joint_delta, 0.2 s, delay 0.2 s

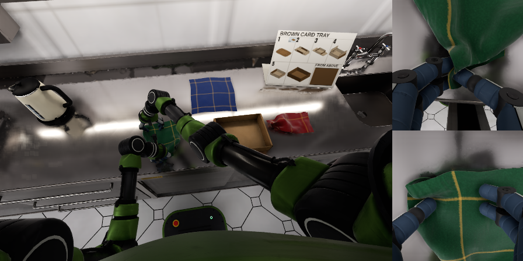R joints -30 42 37 41 -68 98, 597 148 18, 0 0 -100, 16 -99 0, 49, tips 0 -33 145, 12 32 146, -12 33 146. L joints -7 -11 111 39 -89 98, 414 113 28, 10 0 -99, 0 -100 0, 0, tips 0 4 142, 12 -6 145, -12 -5 147. Torso joints 760. Base. Camera 97 -9 848, 48 -7 -88, -15 -99 0

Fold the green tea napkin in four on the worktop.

R500480564485468537501t500499500i500500500m500501500 L500500501500499501500t500479486i500518490m500523487
